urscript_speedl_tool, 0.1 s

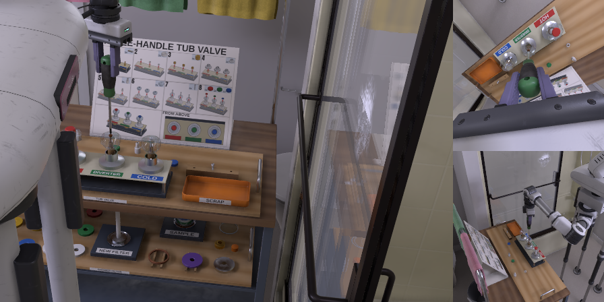R -242 532 1213, 0 100 0, -90 0 43, 31. Base. Camera 1700, 3 52 85, 100 -7 0

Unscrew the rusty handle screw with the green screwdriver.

speedl(in_tool([-0.005, -0.002, 0.009, 0.01, 0.00, 0.43]), a=5)
rq_move(206)
set_base([0.000, 0.000, 0.00])
